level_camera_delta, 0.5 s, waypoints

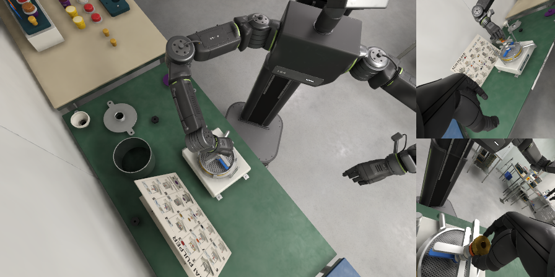R 114 862 290, 0 100 0, 98 0 20, 24, tips 13 14 105, 13 64 106, 5 37 62, -8 34 56, -18 33 50. L 538 742 175, 0 100 0, 97 0 22, 22, tips 12 -15 104, 12 -63 105, 5 -36 62, -8 -34 55, -18 -33 50. Base. Camera 1844, 7 93 36, 100 -7 0

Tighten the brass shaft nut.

R499501500500518500481t500503500i500491500m500500499r500500500l500500500 L499500500500500500501t500500500i500500500m500500500r500500500l500500500 B500501500
